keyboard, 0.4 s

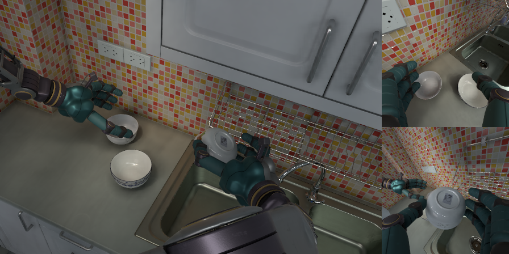R 152 787 694, -33 33 89, 93 29 23, 114, tips 0 -70 233, 37 80 235, 0 72 235, -37 72 235. L -193 940 964, 72 62 31, 41 -1 -91, 164, tips 0 97 232, 37 -96 235, 0 -95 235, -37 -95 235. Camera 1156, 6 71 70, 100 -8 0

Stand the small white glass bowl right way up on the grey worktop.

R> a35 f11 w1 k1 e3 j16 x15 L> d8 r21 s35 i2 e7 l7
